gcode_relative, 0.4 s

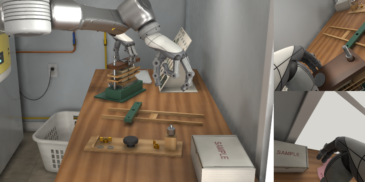R 703 -296 302, 0 0 -100, 86 -51 0, 66, tips 12 10 134, 26 92 136, 7 92 135, -11 44 71. L 545 507 170, 0 0 -100, -86 50 0, 52, tips 13 -15 134, 26 -84 135, 7 -84 136, -11 -46 60. Base. Camera 602 -1417 639, 0 95 -31, 100 0 0

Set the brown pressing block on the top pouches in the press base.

T2 G91 G1 X0.2 Y0.2 Z-9.8 A0.0 B0.0 C0.0 S37.8
T2 M100 (thumb) 0.0 0.9 -0.9
